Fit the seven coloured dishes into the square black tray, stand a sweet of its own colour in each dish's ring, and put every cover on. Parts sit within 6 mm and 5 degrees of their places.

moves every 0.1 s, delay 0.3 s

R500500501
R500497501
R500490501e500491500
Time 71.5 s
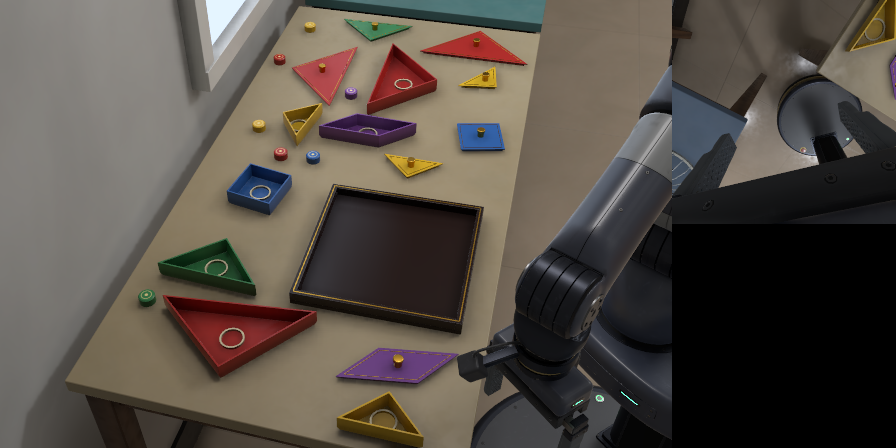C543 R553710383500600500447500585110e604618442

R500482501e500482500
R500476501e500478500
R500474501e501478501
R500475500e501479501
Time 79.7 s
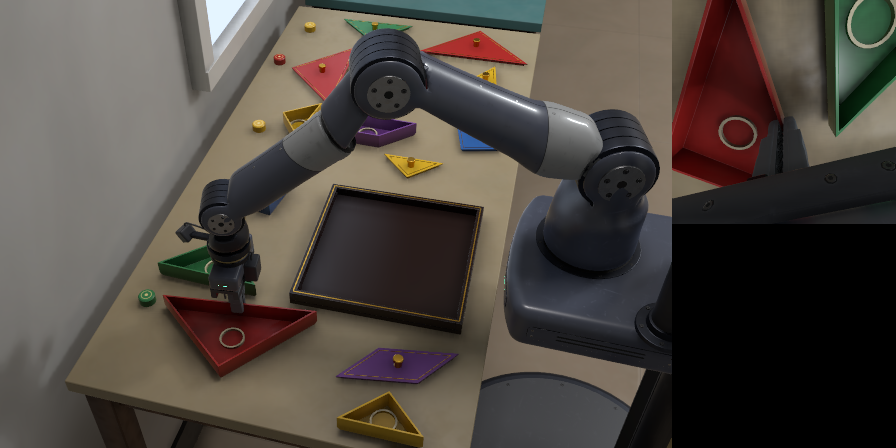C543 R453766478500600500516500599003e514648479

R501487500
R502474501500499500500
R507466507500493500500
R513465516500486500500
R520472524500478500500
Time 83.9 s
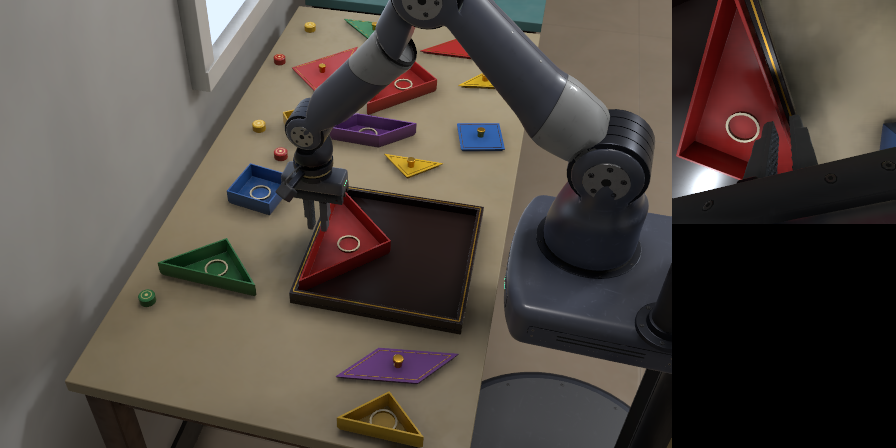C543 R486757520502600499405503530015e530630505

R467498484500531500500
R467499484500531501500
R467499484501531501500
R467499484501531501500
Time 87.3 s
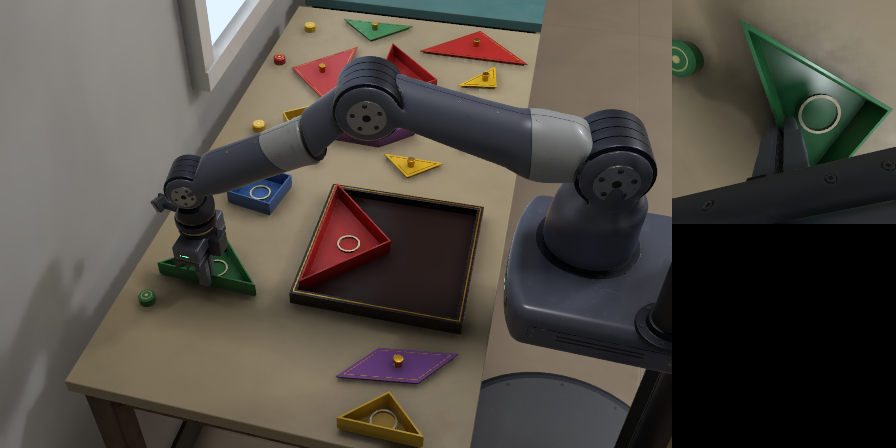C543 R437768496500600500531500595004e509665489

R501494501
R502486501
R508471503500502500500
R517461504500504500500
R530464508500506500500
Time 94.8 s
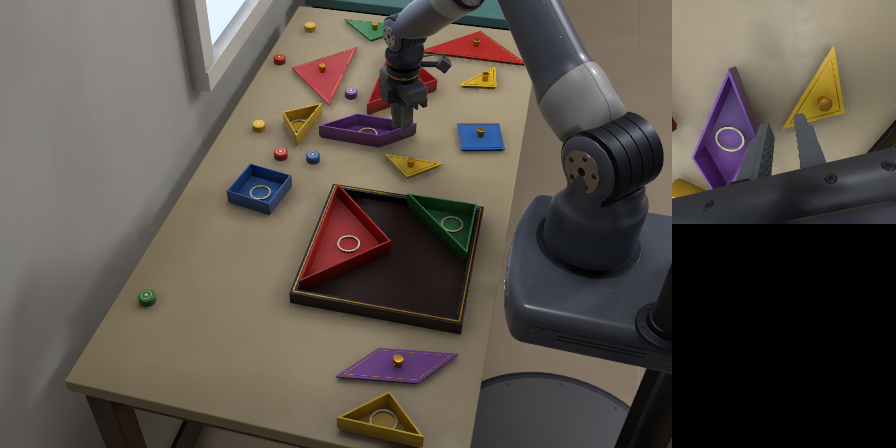C543 R529755590501600500548500413024e558632543

B501460500
R501500501 B502450500
B503443500
B503440499
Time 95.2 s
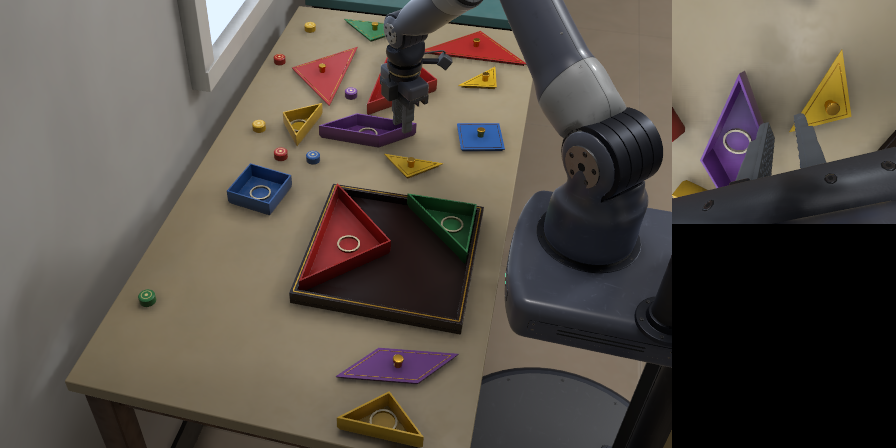C543 R530755595501600501549500413024e560632548

B502438499
B502442500
B502448500
B502458500
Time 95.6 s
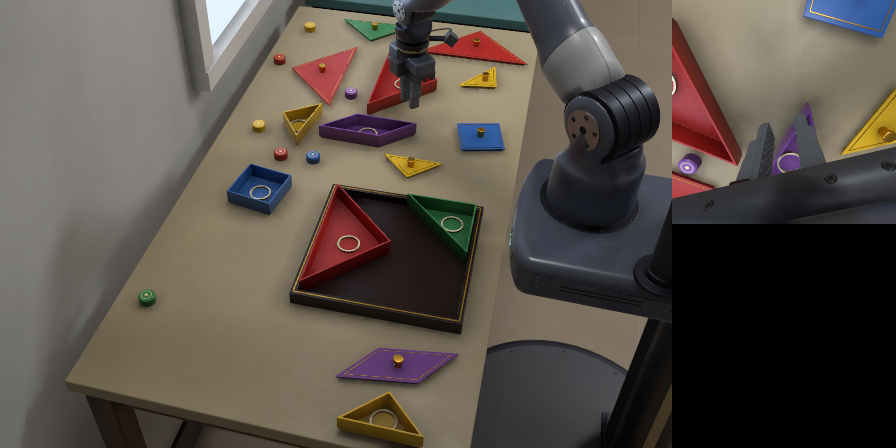C543 R536755618501600501549500413024e565632571

B501470500
B501483500
R500499498500500500500
hold
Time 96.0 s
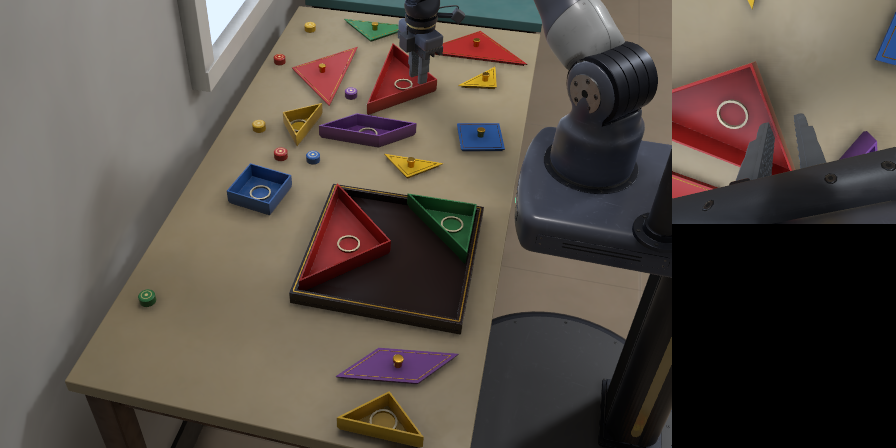C543 R541755641500600500548500413024e571632593

hold
hold
hold
hold
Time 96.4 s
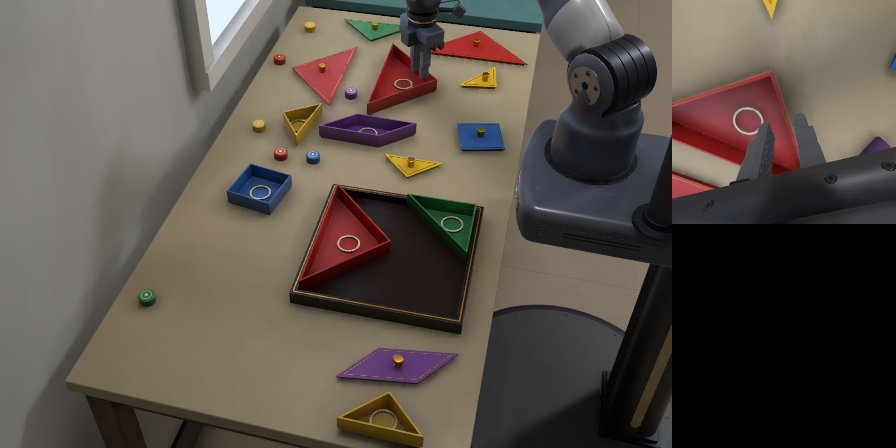C543 R542755645501600500548500413024e572632597

hold
R495508496
R490516494500499500500
R492519495
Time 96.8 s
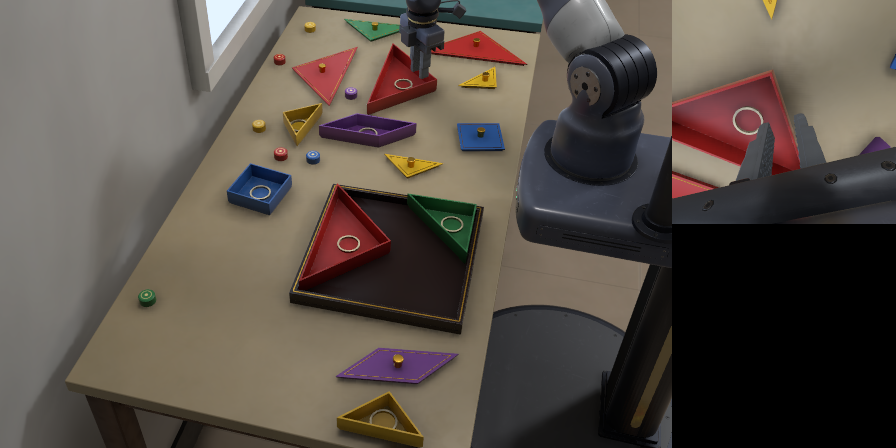C543 R542755645501600500548500413024e572632597

R498518499
R501517500
R501514500
R501510499
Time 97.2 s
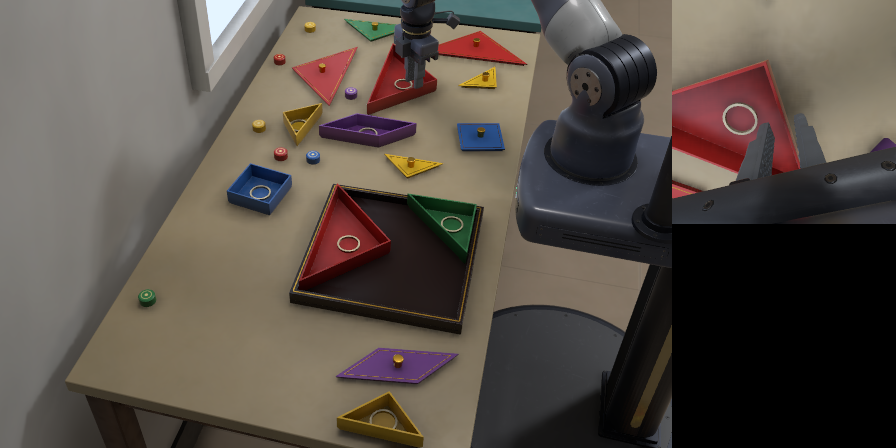C543 R539762643501600500549500413024e569636599

R501506499
R500503499
hold
hold
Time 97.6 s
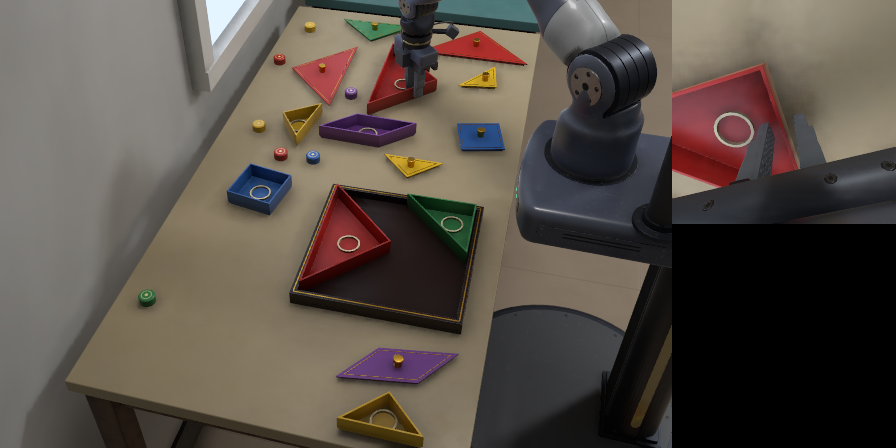C543 R540767643501600500549500413024e568640601

R501499500500500500476
hold
hold
hold
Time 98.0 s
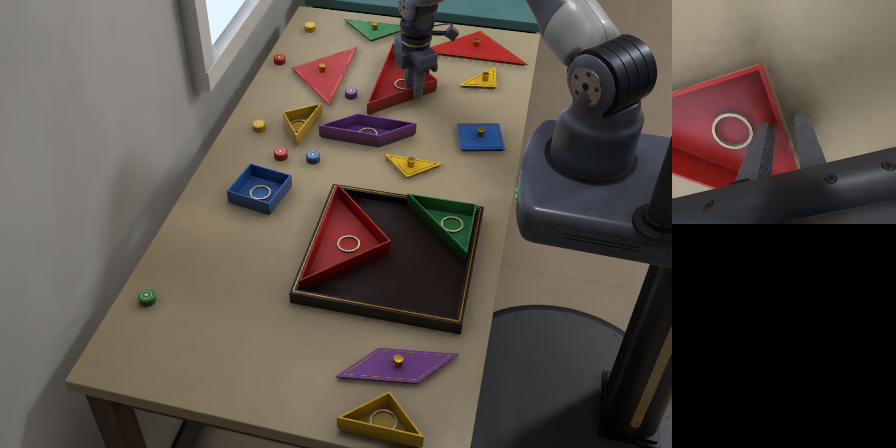C543 R539768643501600500549500413024e567641601

hold
hold
hold
hold
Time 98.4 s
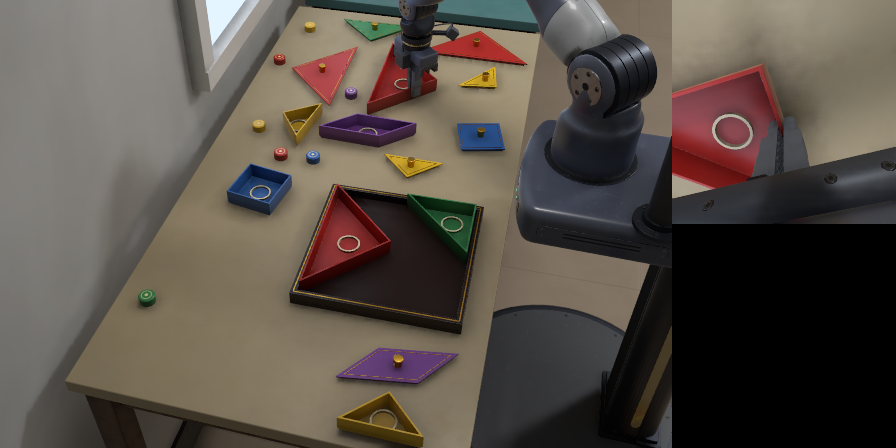C543 R540768643501600500549500413004e567641601

hold
hold
R500499498
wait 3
R501494499
R501486497
